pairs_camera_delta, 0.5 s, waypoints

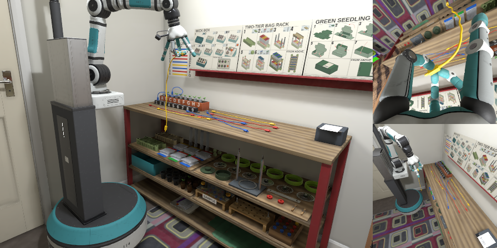R -27 -355 1238, 22 89 40, 51 -45 73, 12, tips 0 -15 132, 100 -33 140, 8 12 132, -8 11 132, -98 -32 141. Base. Camera 1173, 2 -96 -27

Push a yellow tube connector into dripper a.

position x=+8 y=-72 z=+10 rotation rx=+2.9 ry=+8.8 rz=-2.9 grip=-12 thumb thumb_x=+0 thumb_y=+6 thumb_z=-5 index index_x=+0 index_y=+0 index_z=+0 middle middle_x=-1 middle_y=-5 middle_z=-3 ring ring_x=+0 ring_y=-5 ring_z=-2 little little_x=-2 little_y=+0 little_z=-1 | base forward=+0 left=+0 turn_left=+0.0
